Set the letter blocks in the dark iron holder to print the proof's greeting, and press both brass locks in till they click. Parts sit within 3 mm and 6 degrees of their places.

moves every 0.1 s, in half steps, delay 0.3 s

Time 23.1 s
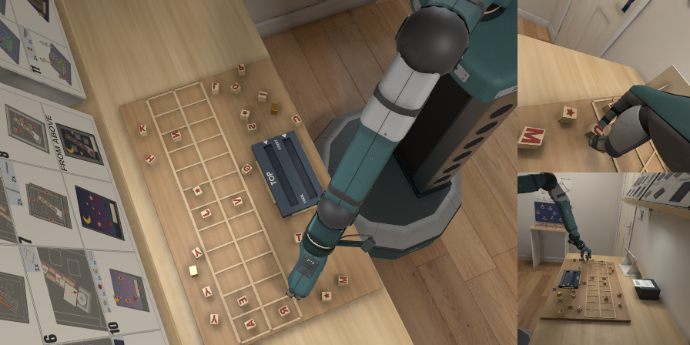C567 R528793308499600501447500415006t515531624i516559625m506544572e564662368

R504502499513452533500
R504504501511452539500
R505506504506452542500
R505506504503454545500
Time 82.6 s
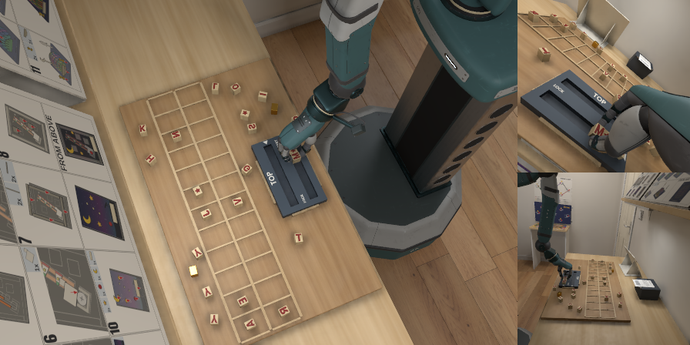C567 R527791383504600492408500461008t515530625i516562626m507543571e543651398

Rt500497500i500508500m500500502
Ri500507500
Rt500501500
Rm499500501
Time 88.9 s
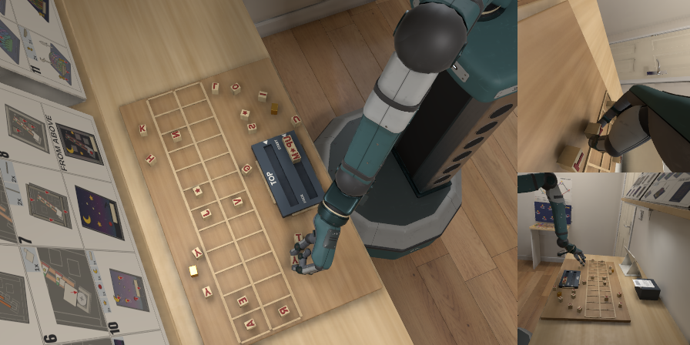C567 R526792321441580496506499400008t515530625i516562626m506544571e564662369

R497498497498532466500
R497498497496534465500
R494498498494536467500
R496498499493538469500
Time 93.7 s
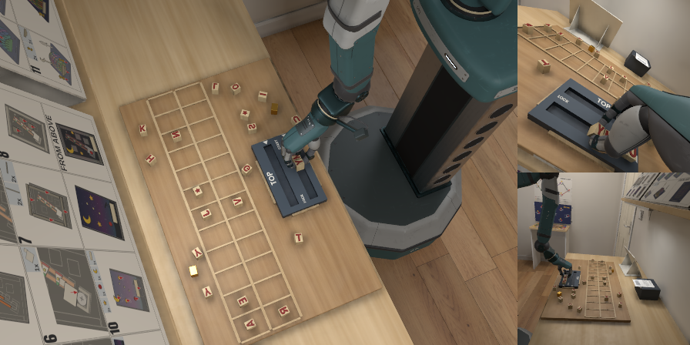C567 R529791379504598483405499467008t515530624i516562625m506544571e544652395

Rt500499500i500501500
Rt500496500i500503500
Rt500494500i500505500
hold
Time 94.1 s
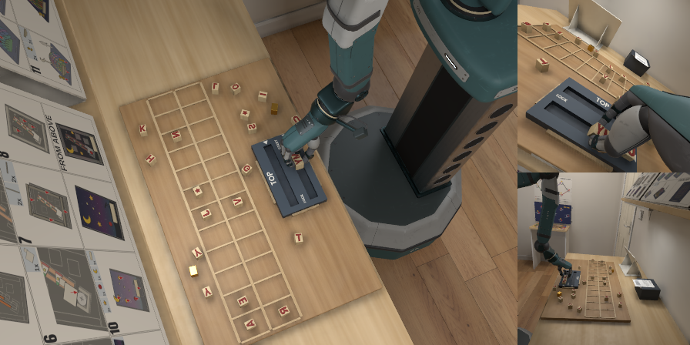C567 R529791379504599483405499468008t516530624i515563626m506544571e543652396

hold
hold
hold
hold
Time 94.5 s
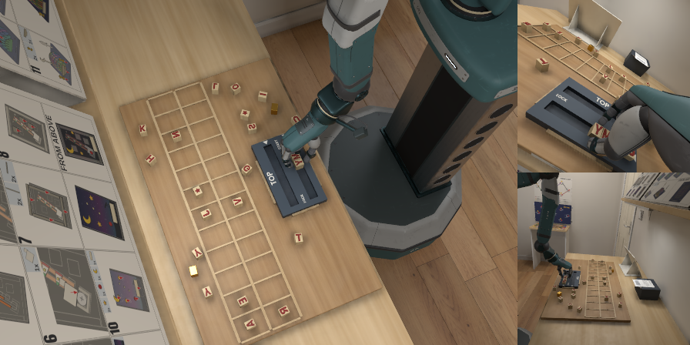C567 R529791380504599483405499468015t516526624i516568626m506544570e543652396

Rt500498500
Rt499498500
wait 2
R494482498502498501500
R483464495i500502499m500500501
R454468486504496501500t500501500m500500502
R425484477508496502500m500500502
R408490474508496502500i499500500m500500502
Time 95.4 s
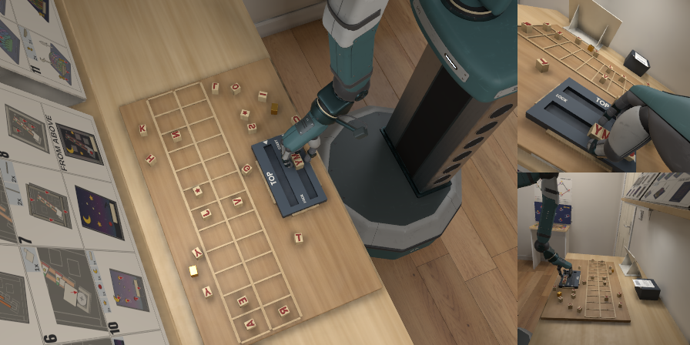C567 R528789379504599484406498467017t515524624i516568626m506544570e544651396

R404486472508496502500m500500502
R404486472508494502500
R404492472508494502500
R403502474508494502500
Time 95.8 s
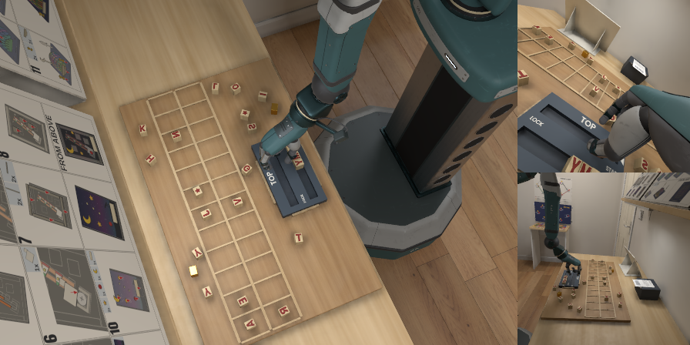C567 R514785375503599488407499465017t515524624i516570625m506544573e545646399

R403508474507494504500
R405510475507492504500
R411512477507492504500
R431514481
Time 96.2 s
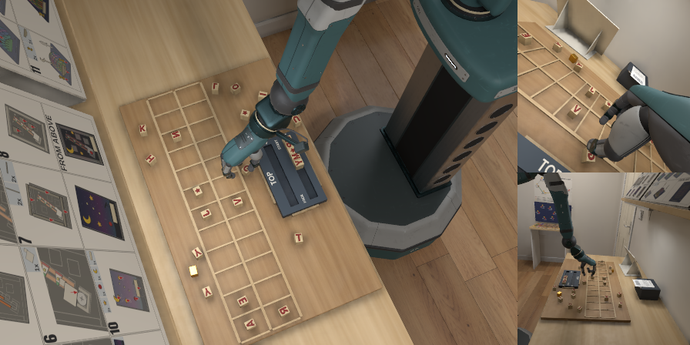C567 R493783369503600494408500460017t515525624i515570625m506543574e543648401

R454512488503498503500
R476508495501498503500
hold
hold
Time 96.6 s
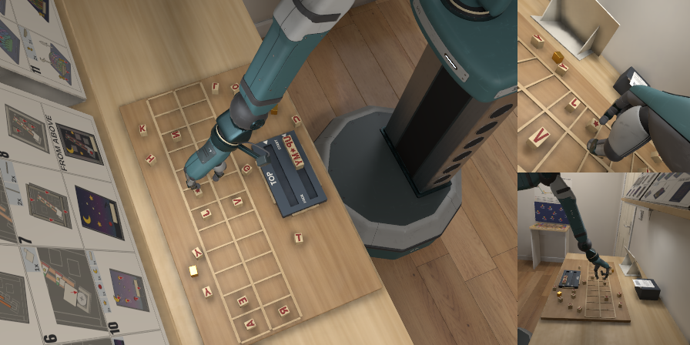C567 R475786364501600499410500456017t515525624i515570625m506543574e538657400

hold
R495502496502498501500
R490506493
R493514496
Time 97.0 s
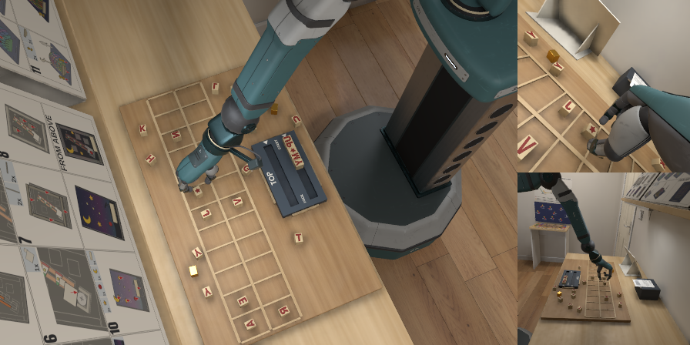C567 R472787363500600500411500455017t515525624i515570625m506543574e538660400

R498520499
R500520500
R500516500t500504500i500496500
hold
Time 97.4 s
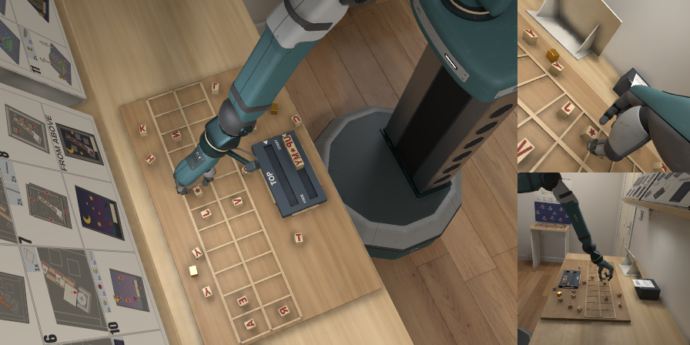C567 R471789362500600501411500454017t515525624i515570625m506543574e537662400

Ri500496500
R500500500t500503500i500496500
Rt500503500i500496500
Ri500496500
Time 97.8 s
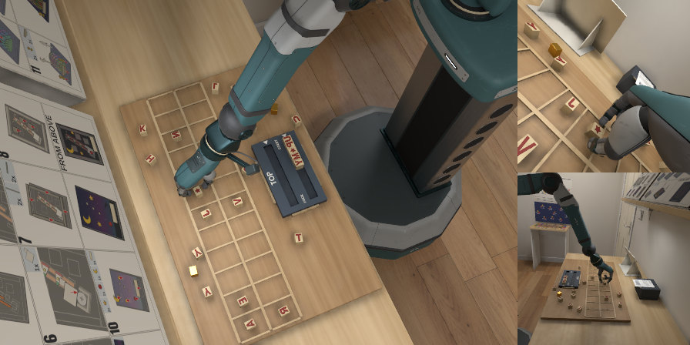C567 R471792362500600501411500454013t515527624i515567625m506543574e536665399

Rt500503500i501496500
Rt500503500i501496500
Ri500496500
Rt499500500i500499500
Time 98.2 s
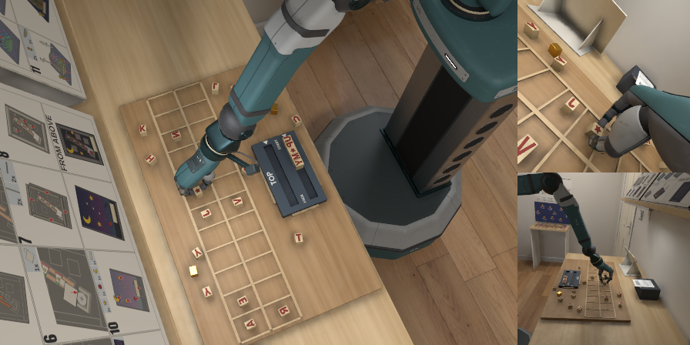C567 R471792362500600501411500454008t515531624i515563625m506543574e536665399

R502496501t500501499i500498499m500500499
R504476499500498500500t500503499i500497499m500500498
R516454495m500500497
R548454486500494500500
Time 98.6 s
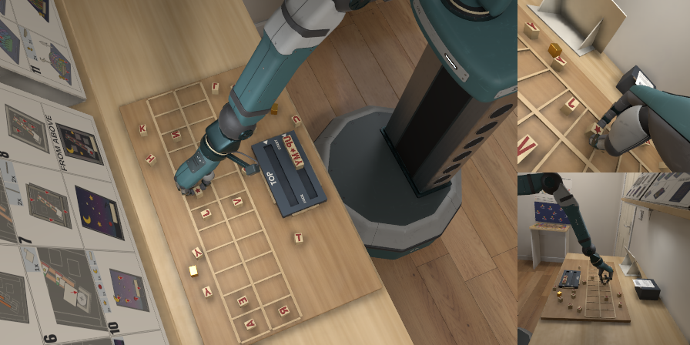C567 R471792362500600501411500454006t515532624i516560626m506544574e536665399

R581468475500488500500
R597480469500484500500m500500499
R602484467501484498500
R605488465501484498500
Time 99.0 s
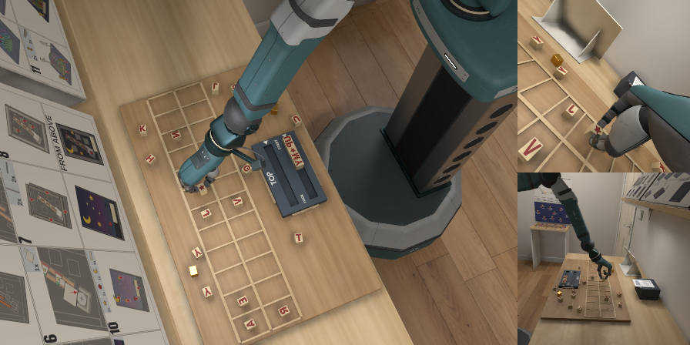C567 R475785361499600500412500452005t515532624i516560625m506544571e539657399

R607492466500482500500
R607500466500480500500
R607508466501480498500
R607512464501480498500
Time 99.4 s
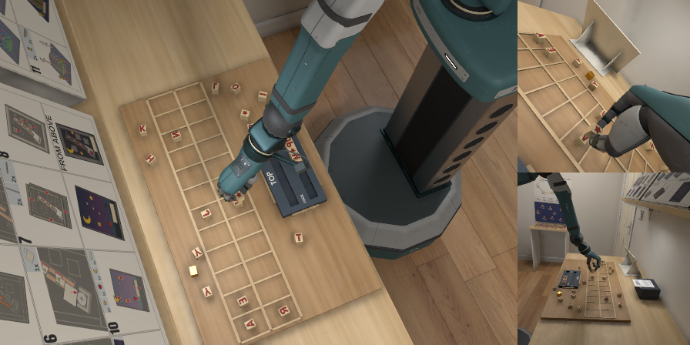C567 R497781355499600501418500442005t515532624i516560625m506544571e547648394

R605514464501480498500
R600520466500480500500
R589530471500480500500
R558538480500488500500
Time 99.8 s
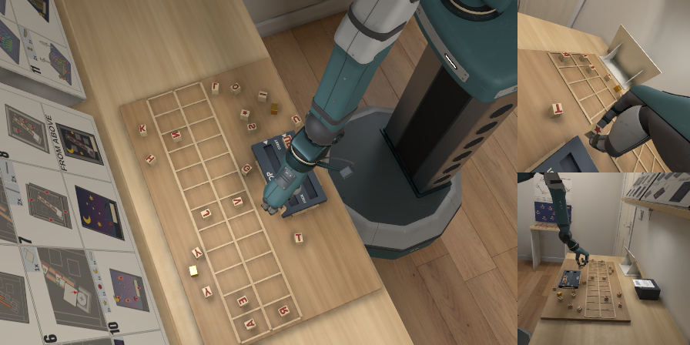C567 R519782348499600501428500431005t515532624i516560625m506544571e555645386

R528542490501494498500
R510530495
R503514497500498500500
R503506499504488508500
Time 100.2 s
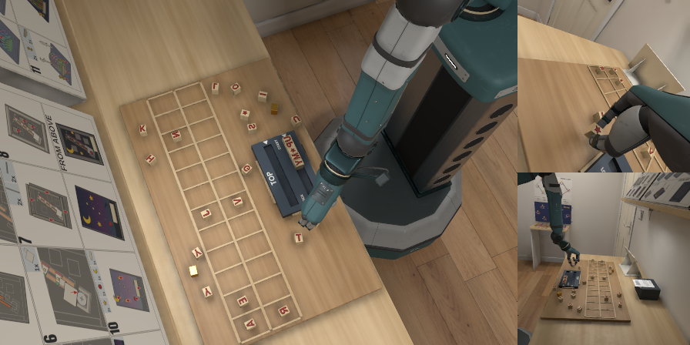C567 R537788343499600501437500422005t515532624i516560625m506544571e561649378

R503502499510474516500
R503502499514462523500
R504502499514456529500
R504504501513456531500
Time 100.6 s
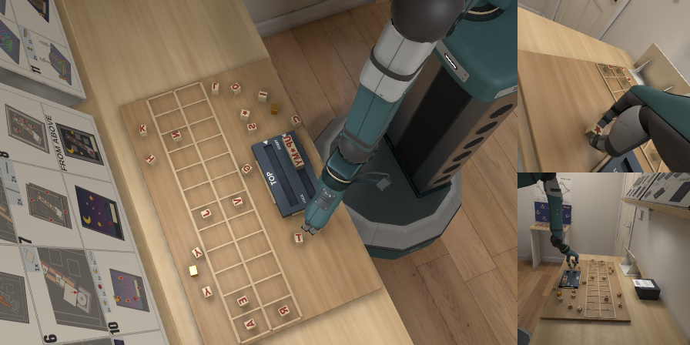C567 R538792342497600502441500419005t515532624i516560625m506544571e561653376

R504504501511456533500
R506504502508458536500
R506504502505460539500
R503504503503466537500
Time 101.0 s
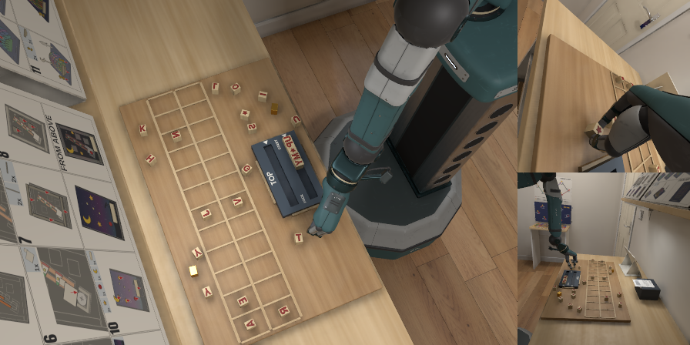C567 R538793342475597508468500405005t515532624i516560625m506544571e562653374

R503504503501474530500t500502500
R502502501500486519500t500501500i500499500
Rt500499500i500501500
Rt500497500i500503500
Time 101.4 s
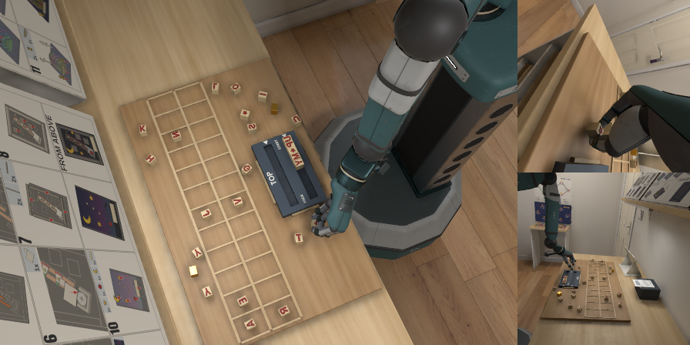C567 R538793342448586501497500400005t515532624i516560625m506544571e563658372

R500500500500500500500t500495500i499506500
Rt500493500i499509500m500500502
Rt500496500
Ri500504500m500500502
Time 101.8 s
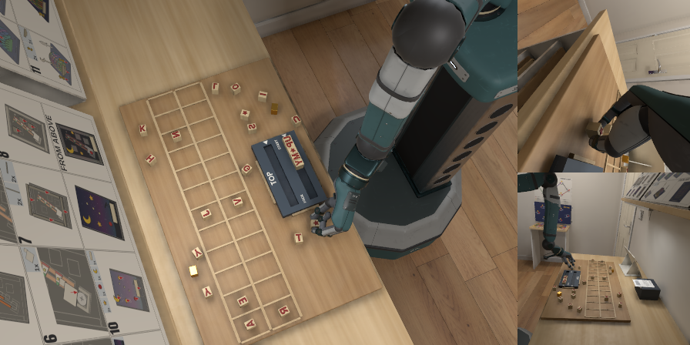C567 R538793342442581498504500400007t515530624i516561625m506544571e563660371

Rm500500502
hold
R500498500t500498500i500502500
R498484499500504494500
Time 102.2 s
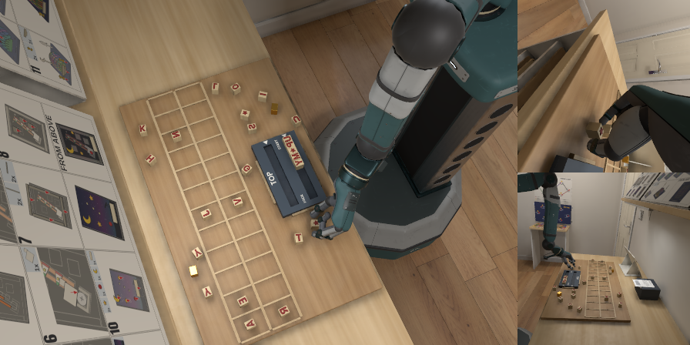C567 R538793342442581498504500400017t515525624i515569626m506544574e563660371

R498472499500512485500i500501500
R496474501498526472500
R492482500496538459500
R492486498493548454500
R494488500489552455500
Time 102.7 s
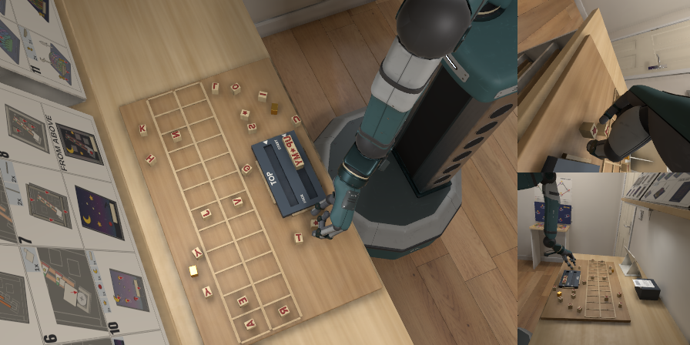C567 R538790342448585501497499400020t515523624i515571626m506544574e563656372

R494490505485554460500
R496492507482556463500
R498494508479556466500
R499496510476556470500
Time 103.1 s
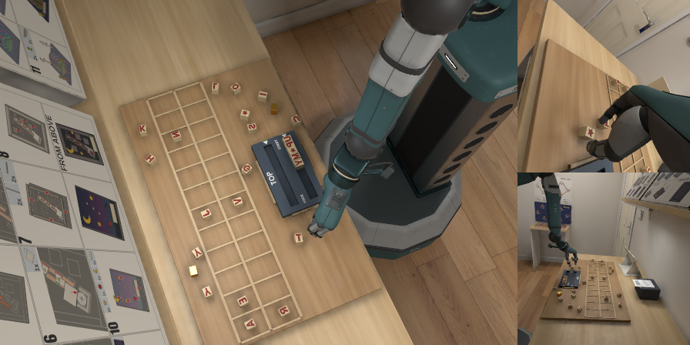C567 R537787342480598508462499408020t515523624i515571626m506544574e563649376

R500498513471556472500
R502500513468556473500
R504502514465554477500
R504502516460552479500
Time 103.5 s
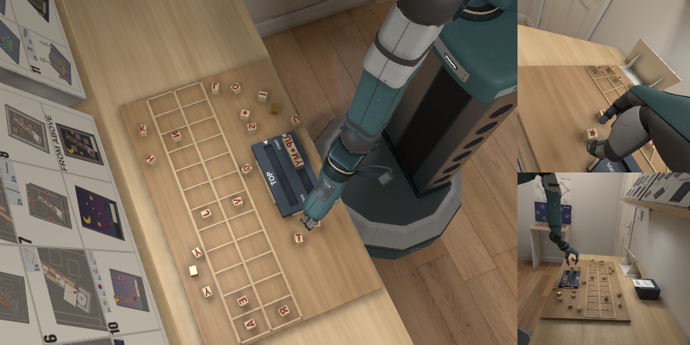C567 R538786344505600494427499431020t515523624i515571626m506544574e562647379

R505504516455550482500
R506506514454544486500
R505508512459534489500
R503508509466524494500
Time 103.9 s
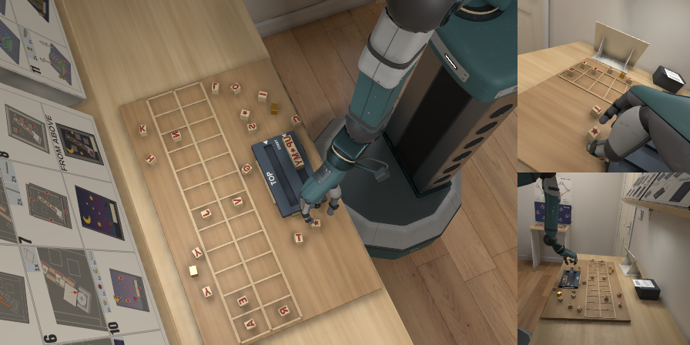C567 R539786345514592462406500465020t515523624i515571626m506544574e559650379

R503506505480514498500
hold
hold
hold
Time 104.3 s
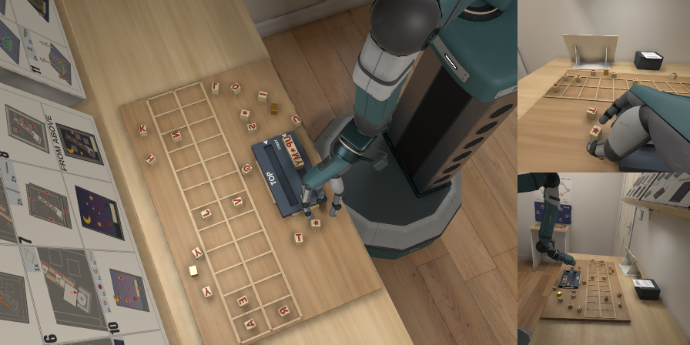C567 R540787347508577437401500488020t515523624i515571626m506544574e555661377

R488504490
R477508478
R484514485
R495518494
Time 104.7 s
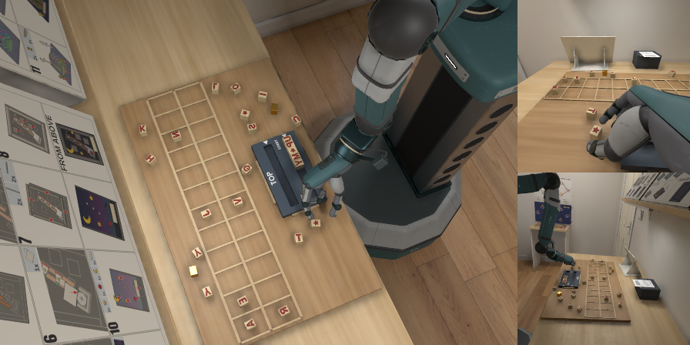C567 R540787346508576435401500488020t515523624i515571626m506544574e555662376

R500520500
R499516502t501505500i500495500
R497508501
Ri500494500
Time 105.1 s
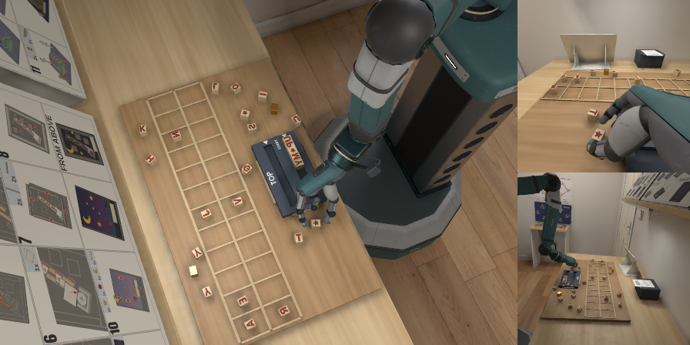C567 R537791344508576435401500488020t515523624i515571626m506544574e554665376

R500500500t500504500i500494500
Ri500494500
Rt500503500i501494500
Rt500499500i500498499
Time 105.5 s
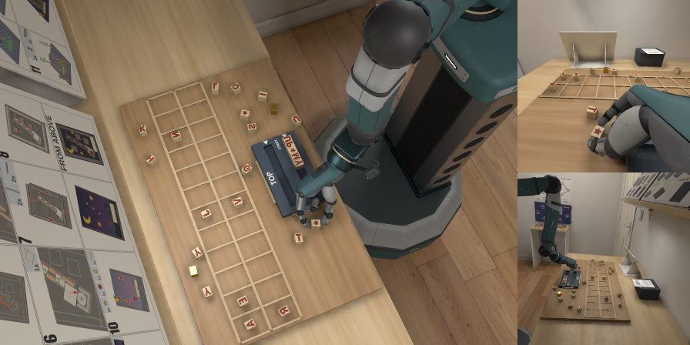C567 R537792344508576435401500488012t515528624i515565626m506544574e554667375

Rt500502500i500497499m500500499
Rt500503499m500500498
Rt500504499i500497499m500500497
R500502500502498501500t500504499
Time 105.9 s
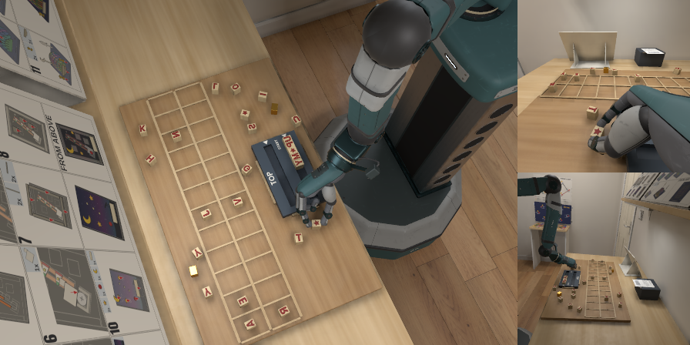C567 R537792344508576435401500488010t515528624i516561626m506544574e554667375

R500500500510494501500
R499498497520486504500
R499498497527480506500
R499498496532476506500
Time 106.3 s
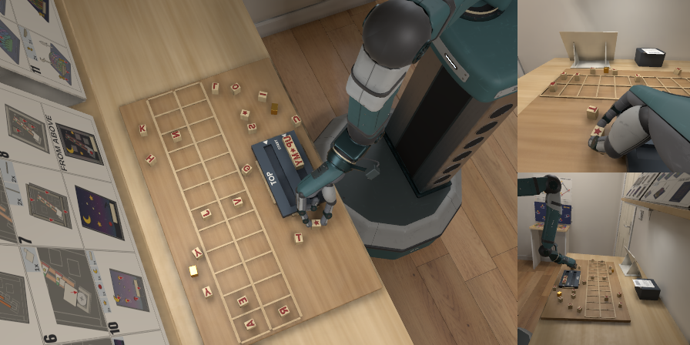C567 R537792344508577437401500487009t515529624i515561625m506544571e554667375

R499498496531474508500
R499498497529472509500
R499498497528470511500
R499498496526468512500
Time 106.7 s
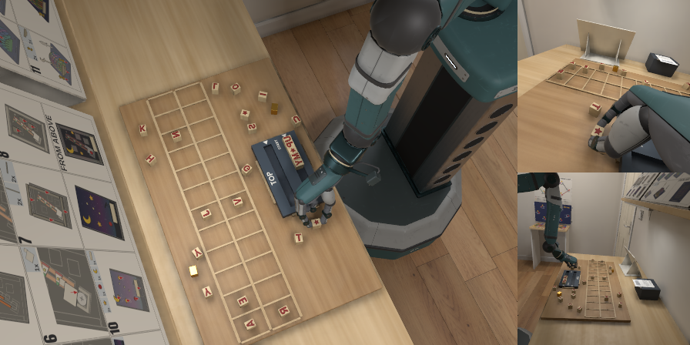C567 R537792344513588455404500472009t515529624i515561625m506544571e555660376

R499498496526468512500
R499500496523468513500
R501500498519470512500
R503496499514476510500
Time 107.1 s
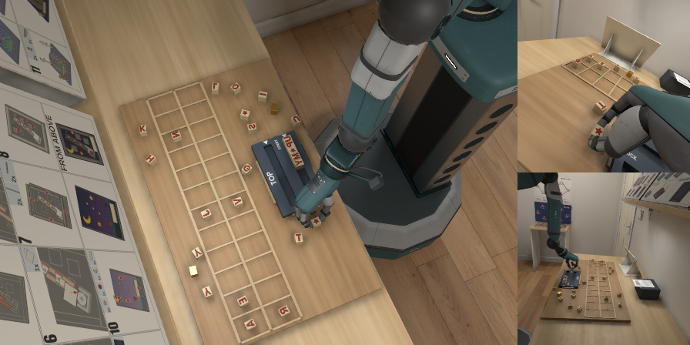C567 R537793344512596477413499451009t515529624i515561625m506544571e557655377

R499474504506488506500
R497452516502502501500
R490452551497514497500
R482468585497524497500
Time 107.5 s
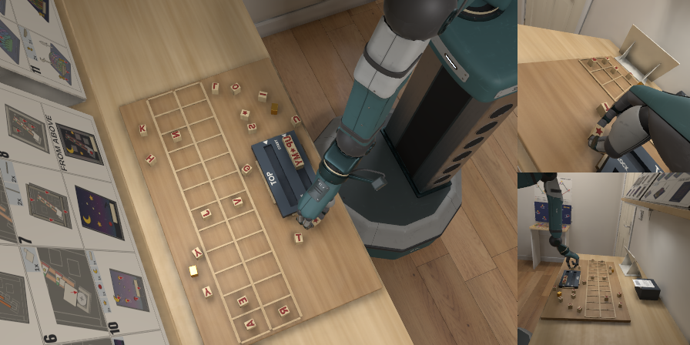C567 R537792344507599491424500435009t515529624i515561625m506544571e559653377

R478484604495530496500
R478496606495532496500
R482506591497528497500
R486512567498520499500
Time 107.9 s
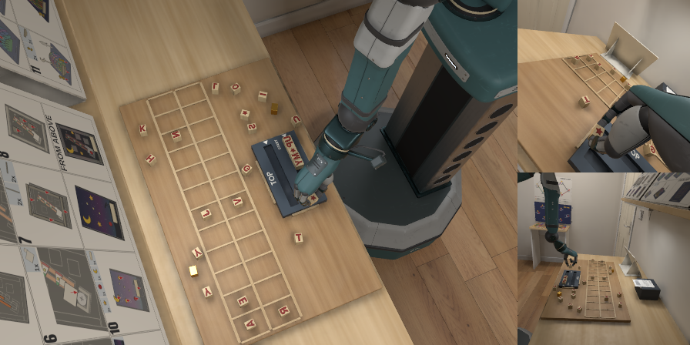C567 R534783357507599489417500445009t515529624i515561625m506544571e558644385

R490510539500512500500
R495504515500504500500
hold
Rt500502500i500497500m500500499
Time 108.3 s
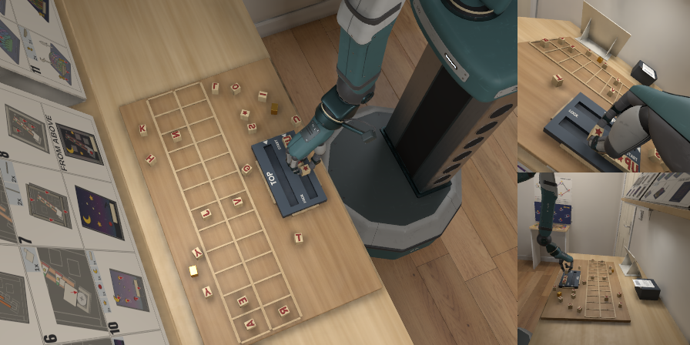C567 R531784373506599485408500461009t515529624i515561625m506544571e550645393

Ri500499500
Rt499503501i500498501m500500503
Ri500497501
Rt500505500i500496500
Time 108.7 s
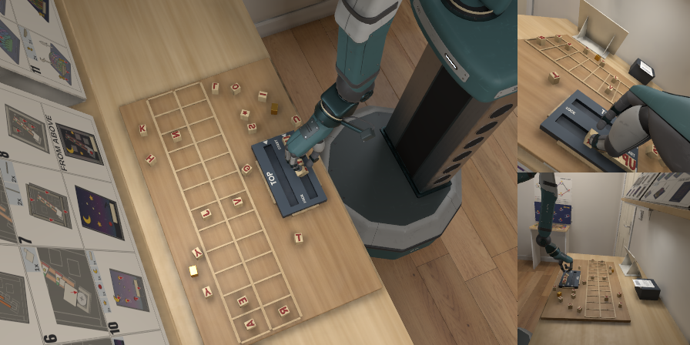C567 R531784374506599485408500462004t515532624i516558625m506544571e549645394

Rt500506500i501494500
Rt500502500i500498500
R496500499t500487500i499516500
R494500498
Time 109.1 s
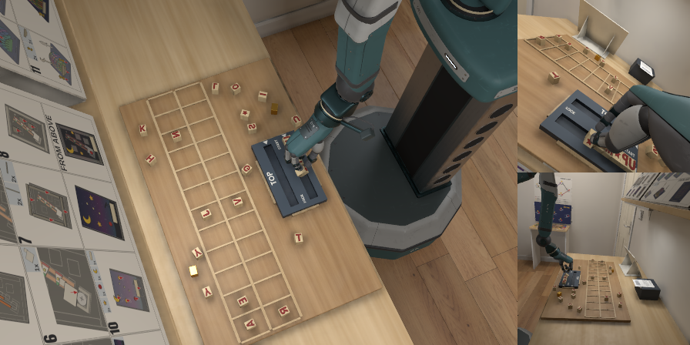C567 R531784374506599485408500462000t515536624i516554626m506544574e549645394

R492506498
R490516497
R492522498
R494520500
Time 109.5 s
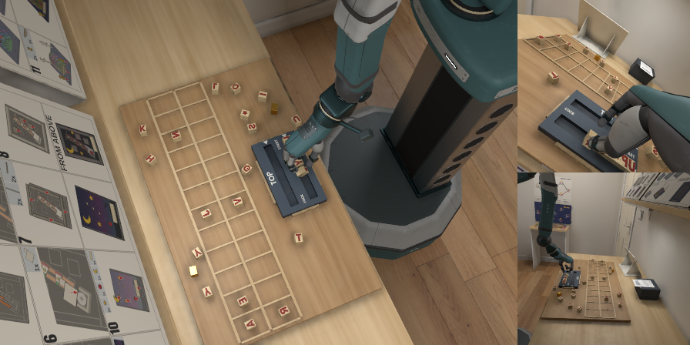C567 R530785374506599485408500462014t515527625i516567626m506544574e549645394

R494512500500500500500
R496508499
R496502499
R494498498500500500500
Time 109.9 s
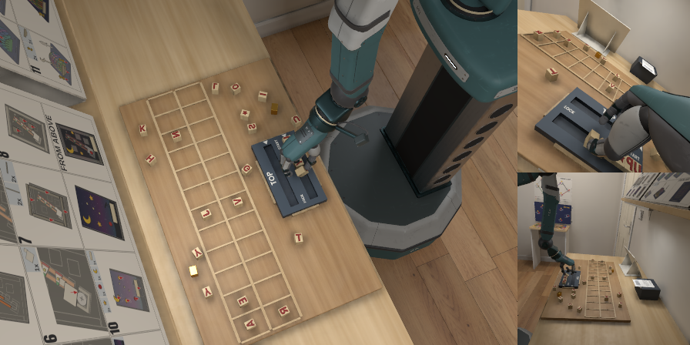C567 R528789373506599485408500462018t515524625i515570626m506544574e547649393

R494496498
R494496498
R496498499t500503499
R494498498t500504499
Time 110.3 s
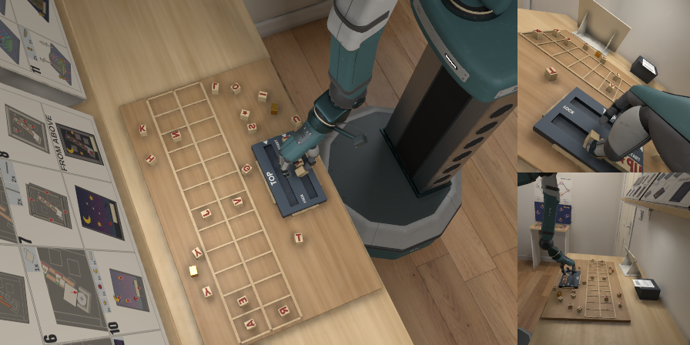C567 R528789373506599485407500462021t515521625i515570626m506544574e547649393

R494496498
R494496498
R494498498t500505500
R494496498
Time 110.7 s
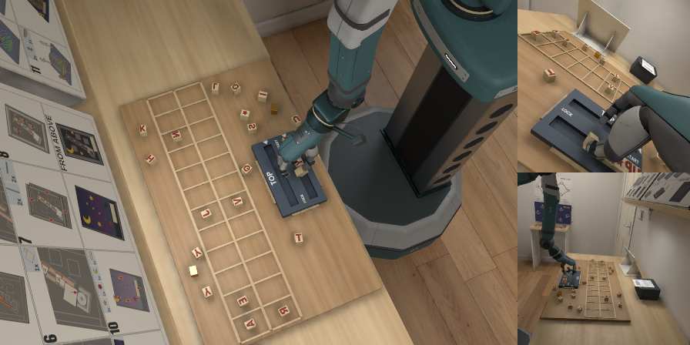C567 R527788373506599485407500462021t515522624i515570626m506544574e547649394

R492496498
R492496498t501506499
R492496498
R492498498500500500500t501507499
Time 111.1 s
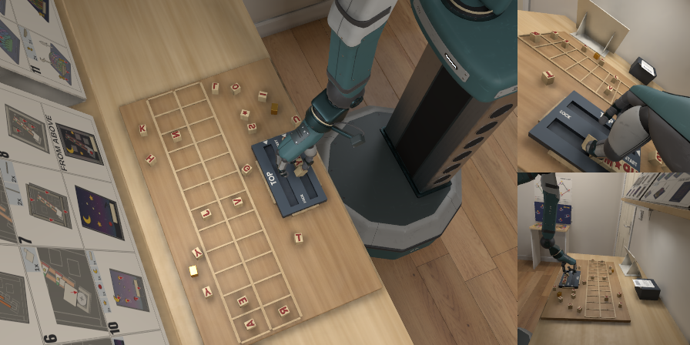C567 R526787372506599485407500462020t515522625i515570626m506544574e547647394

R492498498
R492500498t500505499
R492502498
R490504497
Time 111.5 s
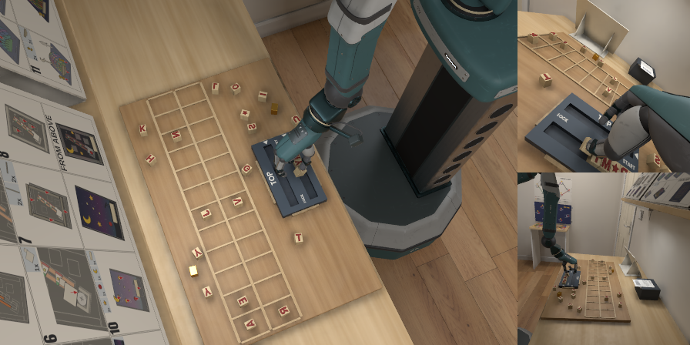C567 R525786372506599486407501462018t515524625i515570626m506544574e548646395

R490504497
R490504497
R490504497t499500500
R490504497t499499500
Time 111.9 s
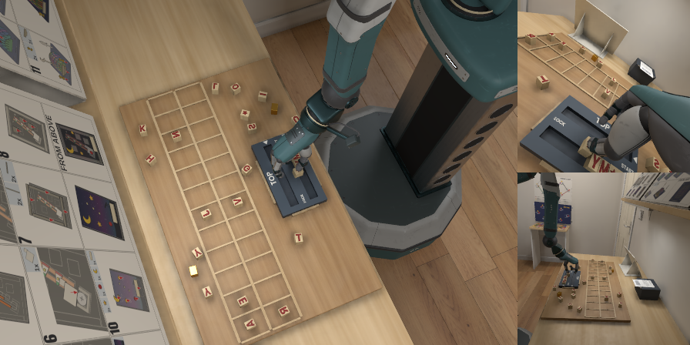C567 R523785371506599486407501462015t516527624i515570626m506544574e548646395

R492504498
R494504498500498500500t499498501
R501494503t499498501
R512482510500500500500t499498501
